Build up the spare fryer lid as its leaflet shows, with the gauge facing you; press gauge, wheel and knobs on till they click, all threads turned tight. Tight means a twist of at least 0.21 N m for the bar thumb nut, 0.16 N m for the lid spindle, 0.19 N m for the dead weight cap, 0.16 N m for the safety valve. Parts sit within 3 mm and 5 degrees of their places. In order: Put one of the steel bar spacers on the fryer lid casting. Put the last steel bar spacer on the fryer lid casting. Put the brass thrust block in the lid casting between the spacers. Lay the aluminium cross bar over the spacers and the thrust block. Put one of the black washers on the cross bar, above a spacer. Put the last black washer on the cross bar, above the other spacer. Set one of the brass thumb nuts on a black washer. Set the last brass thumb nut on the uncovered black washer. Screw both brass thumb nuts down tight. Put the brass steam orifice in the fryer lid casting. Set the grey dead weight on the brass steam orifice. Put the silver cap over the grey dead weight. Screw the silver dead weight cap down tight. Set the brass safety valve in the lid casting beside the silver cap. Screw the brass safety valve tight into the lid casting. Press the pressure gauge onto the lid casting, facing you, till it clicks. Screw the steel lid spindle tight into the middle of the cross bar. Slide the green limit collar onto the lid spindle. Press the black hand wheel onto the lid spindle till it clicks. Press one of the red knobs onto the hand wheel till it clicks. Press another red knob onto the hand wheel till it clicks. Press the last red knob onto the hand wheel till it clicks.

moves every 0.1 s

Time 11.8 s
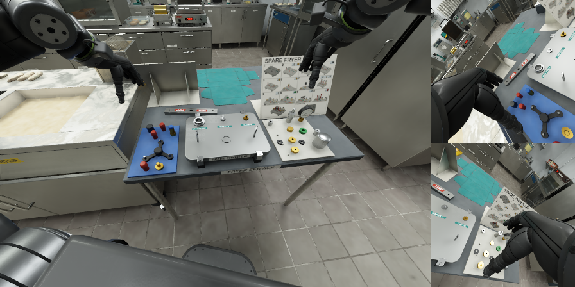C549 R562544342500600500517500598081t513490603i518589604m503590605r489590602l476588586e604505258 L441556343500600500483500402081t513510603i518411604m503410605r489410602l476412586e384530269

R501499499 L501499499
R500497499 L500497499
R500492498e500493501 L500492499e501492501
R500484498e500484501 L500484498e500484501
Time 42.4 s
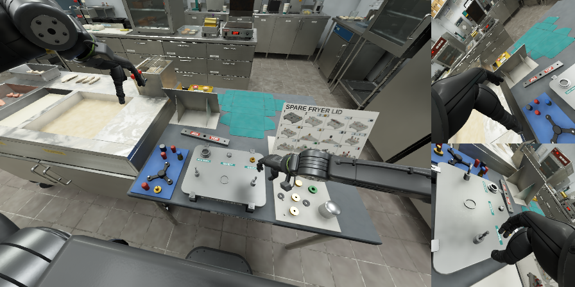C549 R552626316500600500444500583035t512515604i520563605m505563605r492534551l482533547e624556257 L441556343500600500483500402081t513511603i520411604m505410605r491466556l482467550e384530269

R558519505500494500500r500500502l501499502
R558523505500494500500r500500502l501499502
R559523505500494500500r500500502e507505480
R559523505500494500500l500500501
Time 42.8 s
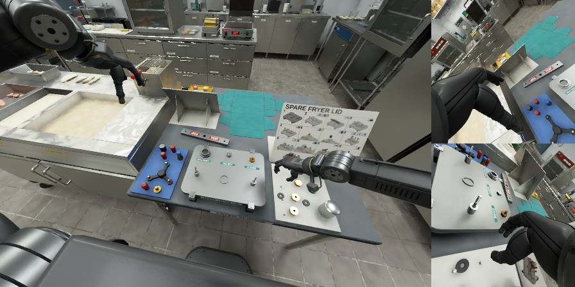C549 R570632318499600500438500579037t512515604i520564605m505564605r492534553l482532549e628555248 L441556343500600500483500402081t513511603i520411604m505410605r491466556l482467550e384530269

R558523504500494499500r500500502
R556522505501493499500
R547524503500494499500l500501501
R536524503
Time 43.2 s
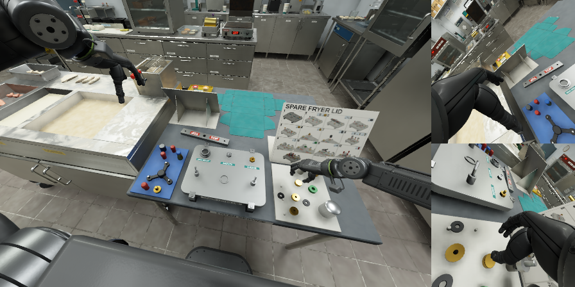C549 R592641320500600500432500573037t512515604i520564605m505564605r492534555l482532550e629560244 L441555343500600500483500402081t513511603i520411604m505410605r491466556l482467550e384530269

R520517501500498500500
R509509500
hold
hold
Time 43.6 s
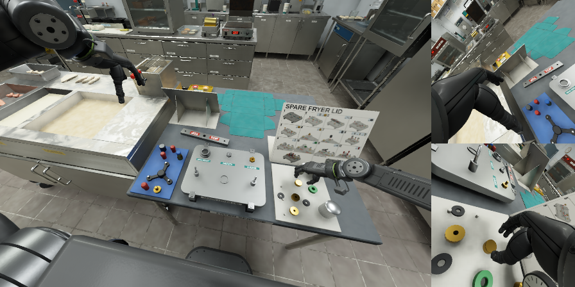C549 R597646320499600500431500572037t512515604i520564605m505564605r492534556l482533550e628563244 L441555343500600500483500402081t513511603i520411604m505410605r491466556l482467550e384530269

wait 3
R499499499
hold
R499498499
hold
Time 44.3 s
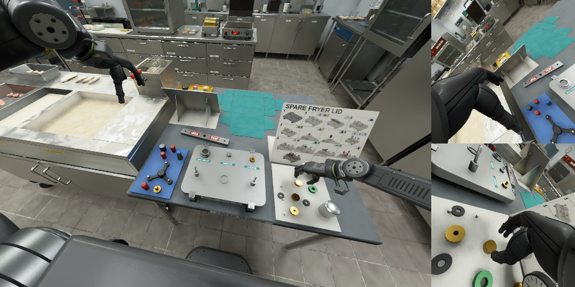C549 R597646320500600500431500572037t512515604i520564605m505564605r492534556l482533550e628562244 L441555343500600500483500402081t513511603i520411604m505410605r491466556l482467550e384529269

hold
hold
R500508499
R500517499
R500523499
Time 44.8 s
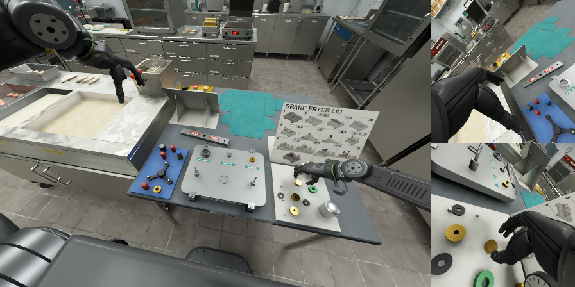C549 R597647321499600500431500572037t512515604i520564605m505564605r492534556l482533550e628564245 L441555343500600500483500402081t513511603i520411604m505410605r491466556l482467550e384529269

R500522499
R500515499
hold
hold
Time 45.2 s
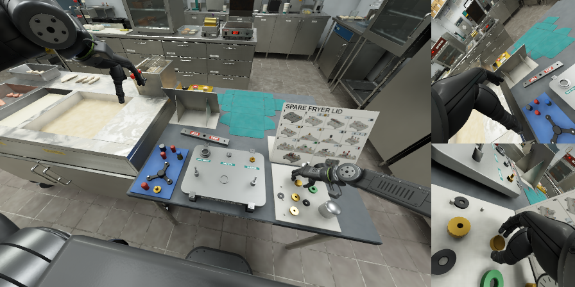C549 R597654320499600499431500572037t512515604i520564605m505564605r492534556l482533550e627567246 L441555343500600500483500402081t513511603i520411604m505410605r491466556l482467550e384529269

hold
R500500499t500502500i500497500m500498500 L505498505t500497501i500505501m500503500
R500501499t500508500i500492500m500492500 L511499512500501500500t500492501i500511501m500508500e509492514
Rt500502500i500499500m500499500 L518515520500502500500t500488501i500514501m500512500e512494521
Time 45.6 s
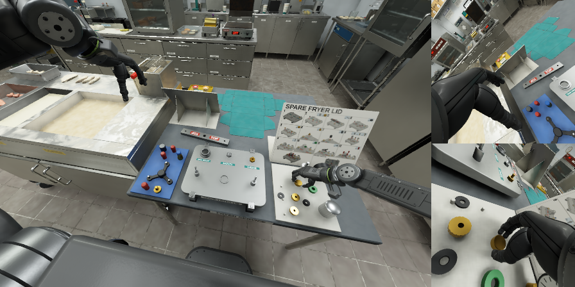C549 R597654321500600500431500572032t512517604i520561605m505562605r492534556l482533550e627567247 L443555345500600499482499402080t513507604i520417605m505414605r491466556l482467550e386528271

Rt501506499i499498499m500497499r500500499l500500499 L522534525t500488500i500512500m500512500e512503526
Rt500502500i500496500m500496500r500499500l500499500 L524549527501503500500t500490500i500504500m500510500e514507529
Rt500503500i500496500m500496500r500499500 L524554527t500495500i500503500m500505500e515512531
Rt500499501m500499501 L524555527501503500500t500496500m500501500
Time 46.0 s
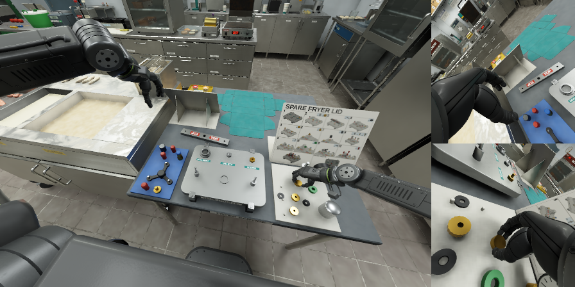C549 R597655320500600500431500572025t513520604i520558605m505558605r492533555l482532550e627567246 L451569354499600499480499402055t513494605i520427606m505427605r491466556l482467550e390529280

R500500499t500504500i499500500m500499500r500501500 L525555527501503499500t500492500i500505500m500502500r500500499l500500499
Rt501510498i499498499m500497498r500501498l501501498 L525554527t500498500i500500499m500501500r501500500l500501500
R500498499t501515496i499495498m500494497r500500497 L525554527501503499500t500501500i500499500r501500500
R500486499t501513496r500500497 L525554528i500498500r500500501l500500501
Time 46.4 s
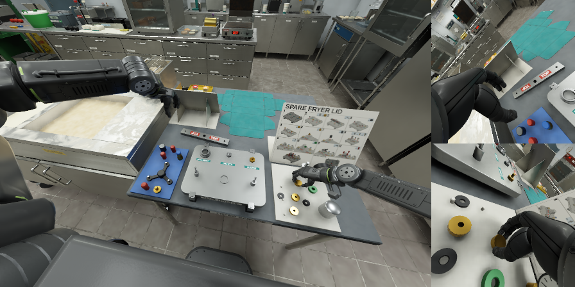C549 R597655320500600500431500572023t513522604i520558605m505558605r492534554l482533549e627567246 L459588364500600499477499403050t513491605i520429605m505428605r492466555l482468550e398533291

R500472499t501513496i499492498m500492498l500500498e504484495 L525555528501503500500e530523534
R499461499r500500498 L524555528r499500500e532527533
R496457499r500500498l500500498 L524555527502503499500e534529531
R489457499i499493499r500500498l500500498 L524554527e538526529
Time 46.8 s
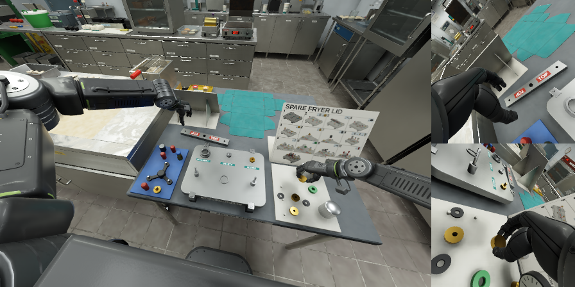C549 R597642320500600500431500572022t513522604i520557605m505557605r492534551l482533546e629561243 L469610376500600499473499404052t513493605i520428605m505428605r491466556l482467550e409541303

R479458499500500500500 L524554528502503499500
R464466500500502500500r500500498l500501498 L524554528501502500500
R451475500500504500500 L524555528501502500500
R441483500500505500500 L524555528501502500500
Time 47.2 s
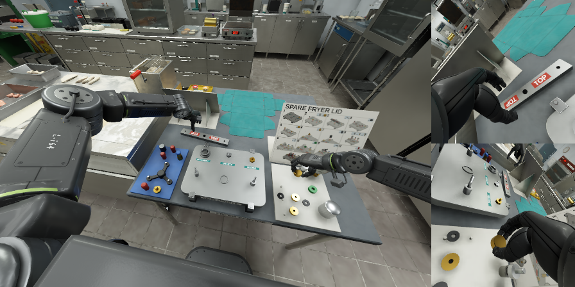C549 R584631320500600500433500574022t513522604i520557605m505557605r492534549l482534544e629556242 L478629386500600498470498404052t513493605i520428605m505428605r491466556l482467550e423552312

R437487499500504501500t501514496r500501499l500501499 L523554528502503500500
R435488499500504501500e490494532 L519550523
R436489499500504501500e487497536 L514543517
R436489499500505500500e484500538 L508528509
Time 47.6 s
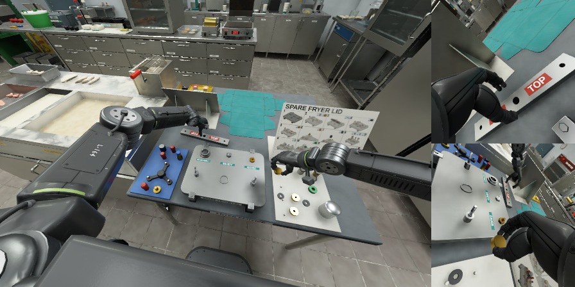C549 R562627320500600500437500577022t513522604i520557605m505557605r492535548l482535544e626554252 L484646393500600499468499405052t513493605i520428605m505428605r491466556l482467550e439567315

R436489499500505501500r500501499l500500499e480505539 Le515516499
R435489499500505501500e476508541
R435489499500505501500e472508543
R436490499501505500500e468507544
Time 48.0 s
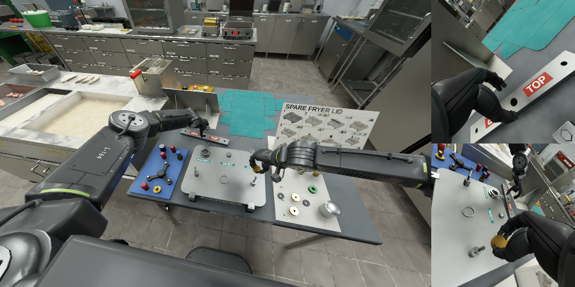C549 R540624320500600499441501581022t513522604i520557605m505557605r492535547l482535543e618555266 L485648394500600500468500405052t513493605i520428605m505428605r491466556l482467550e443570315

R437490499501505500500
R437491499501505501500
R440496499500505501500
R451509499
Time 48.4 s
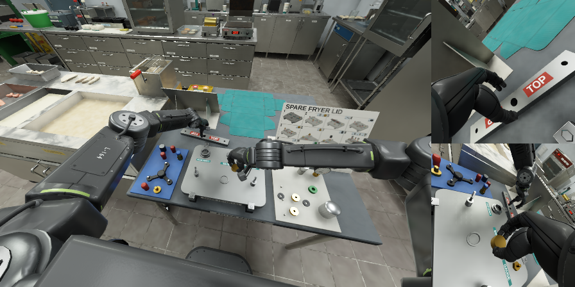C549 R519622320500600500446500584022t513522604i520557605m505557605r492535547l482535543e605559280 L485649394500600500468500405052t513493605i520428605m505428605r491466556l482467550e443571314

R464523499e469521521
R480534499e479524511
R492539498e489525503
R499539498501500500500e494524499
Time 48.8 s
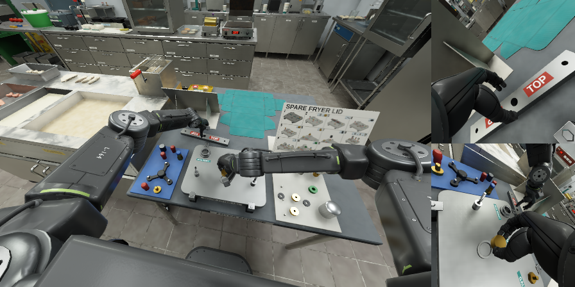C549 R511633320500600499447500585022t513522604i520557605m505557605r492535547l482535543e596566286 L485648394500600500468500405052t513493605i520428605m505428605r491466556l482467550e443570314

R501535498
R501524499
hold
hold
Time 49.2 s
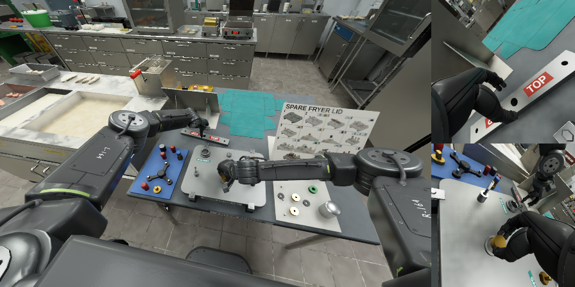C549 R511641320500600500447500585022t513522604i520557605m505557605r492535547l482535543e594572285 L485648394500600500468500405052t513493605i520428605m505428605r491466556l482467550e443570314

hold
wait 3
L500498496
hold
hold
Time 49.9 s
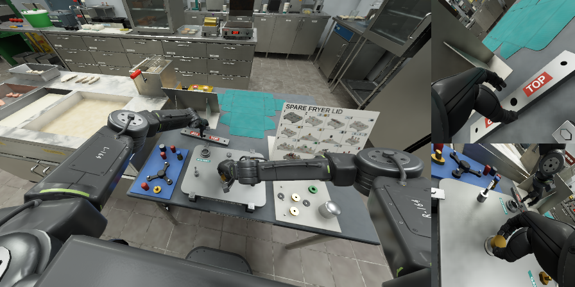C549 R511641320500600500447500585022t513522604i520557605m505557605r492535547l482535543e594573285 L485648394500600500468500405052t513493605i520428605m505428605r491466556l482467550e442570314

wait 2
R500500498
R500501498
R500502498
R501504498
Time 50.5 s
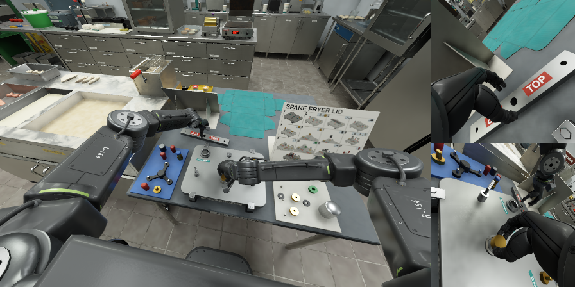C549 R511642320500600500447500585022t513522604i520557605m505557605r492535547l482535543e594573285 L485648394500600500468500405052t513493605i520428605m505428605r491466556l482467550e442570314

R500505499
R500505499
R500505499
R500505499
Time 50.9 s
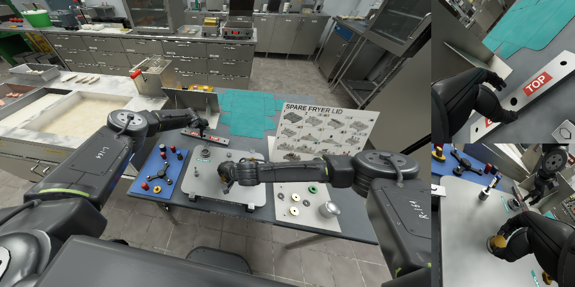C549 R511644320500600500447500585022t513522604i520557605m505557605r492535547l482535543e594574285 L485648394500600500468500405052t513493605i520428605m505428605r491466556l482467550e442570314

hold
R500501499
hold
hold
Rt500508498i500496499m500496499 L500507498
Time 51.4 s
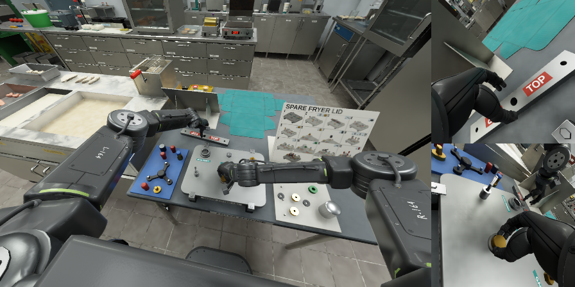C549 R511645320500600500447500585022t513522604i520557605m505557605r492535547l482535543e594575285 L485648394500600500468500405052t513493605i520428605m505428605r491466556l482467550e442570314

R500497499t500501500i500499500m500499500 L500516498
R500490499t500499500i500501500m500501500 L500523498
R500481499t500499500i500502500m500502500 L500522498
R501477499t500499500i500502500m500502500 L500515498
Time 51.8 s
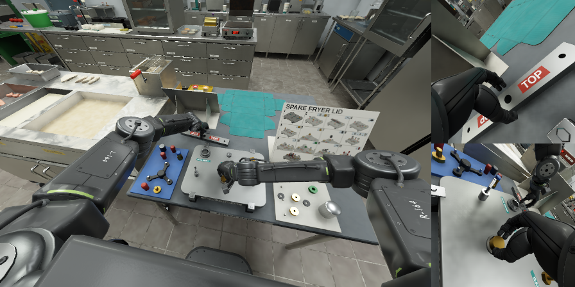C549 R511643320500600500447500585025t513521604i520558605m505558605r492535547l482535543e594573285 L485654394500600500468500405052t513493605i520428605m505428605r491466556l482467550e446576313

R501477498t500495500i500505500m500505500r500500501l500500501 L500507497
R500484498i500505500r500498503l501498502
Rt500496500r500499505l501498504
Rl500499503
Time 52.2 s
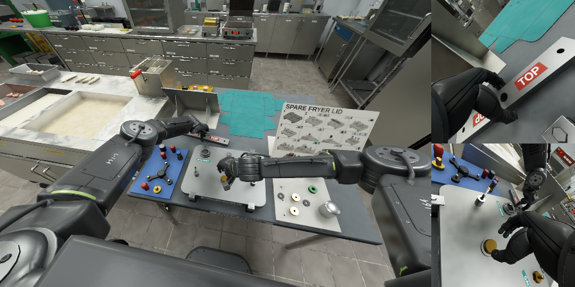C549 R511636320500600500447500585034t513517604i520563605m505563605r492534550l482533545e595570285 L485657394500600500468500405052t513493605i520428605m505428605r491466556l482467550e447577313

Rr500500502l500500502
Rt500499500r500500502l500500503
Rl500500501
Rt500497501i499504501m500497498l500500501
Rt500489501i497512501m499485489r500500502l500499500
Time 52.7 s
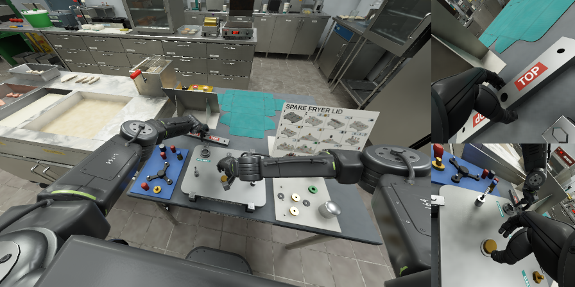C549 R511636320500600500447500585036t512515604i520564605m505563605r492534553l482533548e595570285 L485657394500600500468500405052t513493605i520428605m505428605r491466556l482467550e447577313

Rt500481501i495520500m499475473l500500501
Rt501478499i495520498m500479465
Rt500484497i495513497m501489473l501500502
Rt500492498m501499486
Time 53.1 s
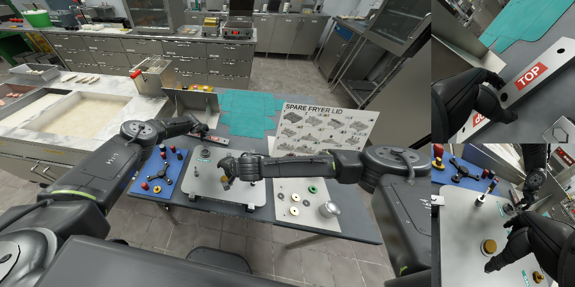C549 R511636320500600500447500585057t513493604i514587605m505537570r492534555l482533549e595570285 L485657394500600500468500405052t513493605i520428605m505428605r491466556l482467550e447577313

Rm500499493
hold
R501498499t500507501i500497501 L500499498t500497500i500503500m500503500
R507487498t500510499i500492501m500500499e508488498 Lt500492500i500508500m500508500
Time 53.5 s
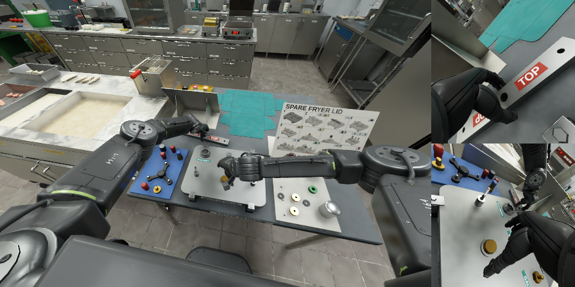C549 R511636320500600500447500585060t512490603i512589604m505536563r492534555l483532550e595570285 L485657394500600500468500405052t513493605i520428605m505428605r491466556l482467550e447577313

R516477496t500512494i500489496e515480494 L501500499t500488500i500512500m500512500
R531478492500496500500t500513488i500488491e530477483 Lt500489500i500512500m500512500
R545487488500493500500t500511488i500489487e541479471 Lt500498499i500501499m500501499l500500499
R555496485500490500500t501511492i501490491e545481462 Lt501482496i499506498m500506497r500500498l500500498
